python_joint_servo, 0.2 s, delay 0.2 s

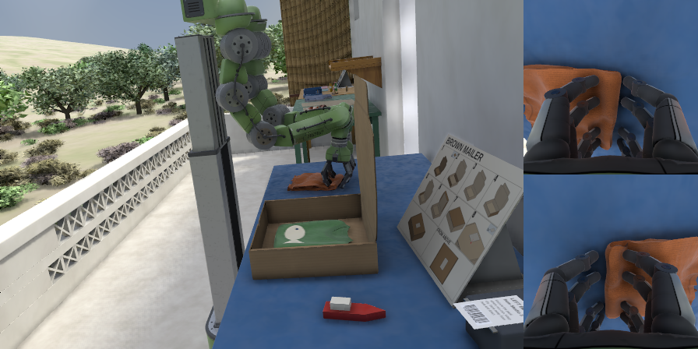R joints -21 -16 34 80 135 134 -17, 371 -66 21, -14 2 -99, -97 18 14, 34, tips 18 -25 147, 18 25 147, -18 25 147, -18 -25 147. L joints -25 -11 36 72 51 -133 -116, 390 42 21, -14 3 -99, 98 -17 -14, 34, tips 18 25 147, 18 -25 147, -18 -25 147, -18 25 146. Torso joints 781. Base. Camera 337 -1742 544, -14 95 -26, 99 12 -12
right.servo_j([-0.368, -0.277, 0.601, 1.400, 2.350, 2.341, -0.305])
right.gripper.move(0.034)
right.move_thumb(0.018, -0.025, 0.147)
right.move_index(0.018, 0.025, 0.147)
right.move_middle(-0.018, 0.025, 0.147)
right.move_ring(-0.018, -0.025, 0.147)
left.servo_j([-0.440, -0.188, 0.628, 1.258, 0.890, -2.318, -2.017])
left.gripper.move(0.034)
left.move_thumb(0.018, 0.025, 0.147)
left.move_index(0.018, -0.025, 0.147)
left.move_middle(-0.018, -0.025, 0.147)
left.move_ring(-0.018, 0.025, 0.146)
torso.move(0.781)
base.move(0.000, 0.000, 0.000)

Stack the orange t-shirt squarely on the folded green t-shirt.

right.servo_j([-0.369, -0.277, 0.599, 1.399, 2.353, 2.342, -0.304])
right.gripper.move(0.028)
right.move_thumb(0.018, -0.020, 0.147)
right.move_index(0.018, 0.021, 0.147)
right.move_middle(-0.018, 0.021, 0.147)
right.move_ring(-0.018, -0.020, 0.147)
left.servo_j([-0.439, -0.187, 0.630, 1.251, 0.896, -2.326, -2.012])
left.gripper.move(0.029)
left.move_thumb(0.018, 0.021, 0.147)
left.move_index(0.018, -0.021, 0.147)
left.move_middle(-0.018, -0.021, 0.147)
left.move_ring(-0.018, 0.021, 0.146)
